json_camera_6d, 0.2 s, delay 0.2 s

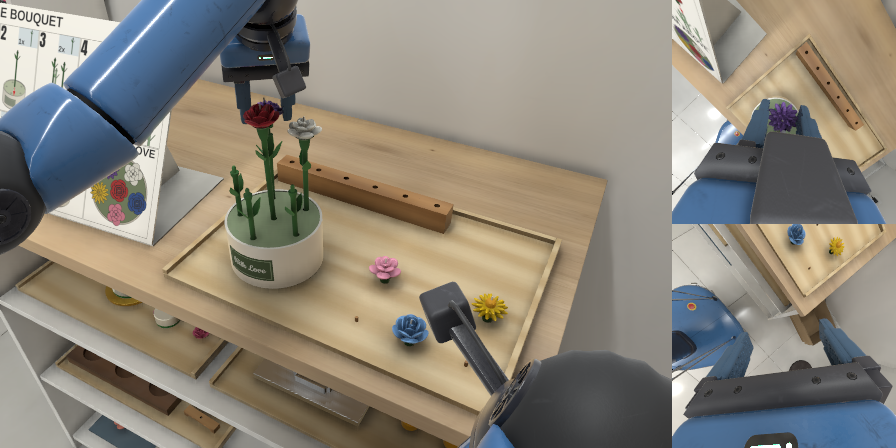R 113 171 411, 7 39 92, 79 -59 19, 94. L -88 -144 700, -9 50 86, 98 -11 16, 40. Base. Camera 1375, -1 -78 -62
{"right": {"position": [0.113, 0.171, 0.411], "rotation": [-0.612, -0.711, 0.345, 0.788, -0.588, 0.186], "gripper": 0.094}, "left": {"position": [-0.088, -0.144, 0.700], "rotation": [-0.179, -0.861, 0.477, 0.980, -0.113, 0.164], "gripper": 0.040}, "base": [0.000, 0.000, 0.000]}

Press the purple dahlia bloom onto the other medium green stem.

{"right": {"position": [0.113, 0.171, 0.411], "rotation": [-0.612, -0.711, 0.345, 0.788, -0.587, 0.186], "gripper": 0.094}, "left": {"position": [-0.087, -0.129, 0.713], "rotation": [-0.178, -0.861, 0.476, 0.980, -0.112, 0.163], "gripper": 0.031}, "base": [0.000, 0.000, 0.000]}
